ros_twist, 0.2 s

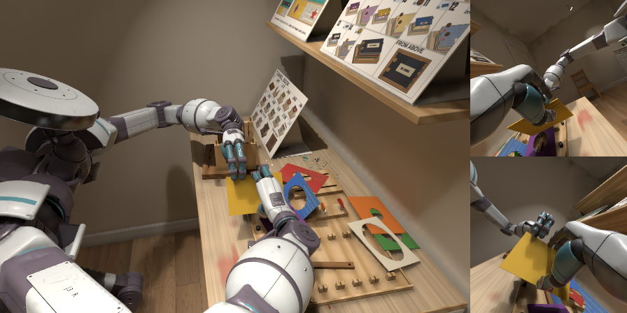R 656 -11 145, -7 80 -60, 3 60 80, 90, tips 21 4 154, 30 113 155, 6 116 155. L 594 40 185, -3 -70 -71, -6 71 -70, 30, tips 21 -33 153, 30 -83 155, 6 -83 154. Base. Camera 501 -715 746, 11 83 -54, 99 -16 -5

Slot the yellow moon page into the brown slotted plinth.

right_twist: {linear: {x: 0.000, y: 0.000, z: 0.000}, angular: {x: 0.00, y: 0.00, z: 0.00}}
right_gripper: {position: 0.075}
right_thumb: {thumb_x: 0.000, thumb_y: 0.000, thumb_z: 0.000}
right_index: {index_x: 0.000, index_y: 0.000, index_z: 0.000}
right_middle: {middle_x: 0.000, middle_y: 0.000, middle_z: 0.000}
left_twist: {linear: {x: 0.000, y: 0.000, z: 0.000}, angular: {x: 0.00, y: 0.00, z: 0.00}}
left_gripper: {position: 0.021}
left_thumb: {thumb_x: -0.001, thumb_y: -0.023, thumb_z: 0.001}
left_index: {index_x: 0.000, index_y: 0.021, index_z: -0.001}
left_middle: {middle_x: 0.000, middle_y: 0.020, middle_z: 0.000}
cmd_vel: {linear: {x: 0.000, y: 0.000}, angular: {z: 0.00}}
